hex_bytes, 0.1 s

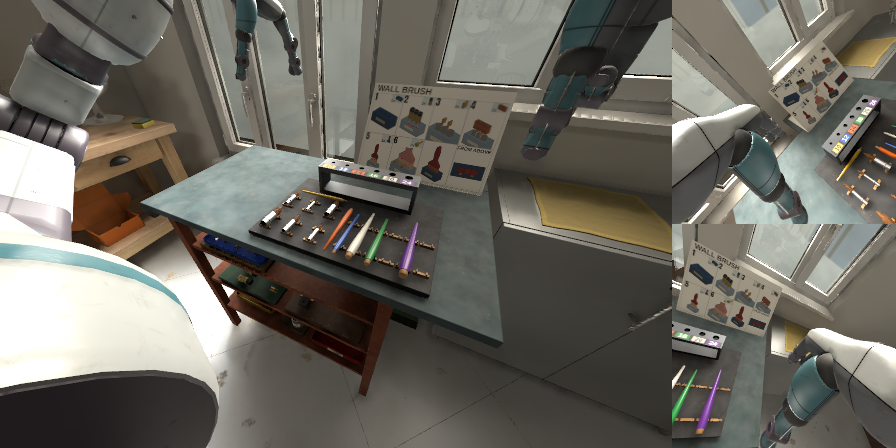R 243 77 261, 0 100 0, 72 0 69, 84, tips 21 -14 152, 22 125 154, 8 55 99. L -152 58 627, 0 100 0, -72 0 -69, 119, tips 21 14 152, 30 -130 154, 6 -130 154. Camera 388, 0 64 77, 100 0 0

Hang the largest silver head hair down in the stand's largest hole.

8008008008008008004D18008008008008008007F88047EE800800800800800800000800800800800800800800800800
